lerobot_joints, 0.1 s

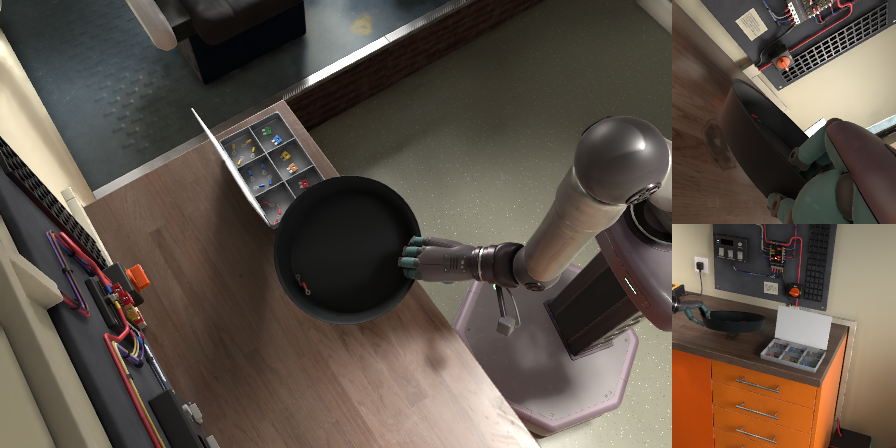R joints -4 45 0 135 36 -65 -22, 472 -91 115, 28 -46 -84, 89 -21 41, 0, tips 15 37 122, 20 51 126, 4 50 123, -12 49 120, -27 52 108. Torso joints 835. Camera 729 259 1247, -13 -39 -91, -94 33 -1
{"j1.pos": -3.5, "j2.pos": 44.9, "j3.pos": -0.2, "j4.pos": 135.3, "j5.pos": 36.3, "j6.pos": -65.0, "j7.pos": -22.2, "grip.pos": 0, "thumb_x.pos": 15.2, "thumb_y.pos": 37.1, "thumb_z.pos": 122.3, "index_x.pos": 20.3, "index_y.pos": 51.0, "index_z.pos": 125.5, "middle_x.pos": 4.3, "middle_y.pos": 49.5, "middle_z.pos": 123.1, "ring_x.pos": -12.0, "ring_y.pos": 48.5, "ring_z.pos": 120.2, "little_x.pos": -27.1, "little_y.pos": 52.2, "little_z.pos": 108.4, "t1.pos": 834.9}

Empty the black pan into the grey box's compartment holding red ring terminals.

{"j1.pos": -2.7, "j2.pos": 44.4, "j3.pos": -1.0, "j4.pos": 137.7, "j5.pos": 37.1, "j6.pos": -66.6, "j7.pos": -21.5, "grip.pos": 0, "thumb_x.pos": 13.1, "thumb_y.pos": 62.7, "thumb_z.pos": 110.6, "index_x.pos": 19.7, "index_y.pos": 36.2, "index_z.pos": 119.1, "middle_x.pos": 4.6, "middle_y.pos": 44.8, "middle_z.pos": 120.5, "ring_x.pos": -10.7, "ring_y.pos": 40.9, "ring_z.pos": 115.7, "little_x.pos": -26.2, "little_y.pos": 51.6, "little_z.pos": 108.6, "t1.pos": 834.2}
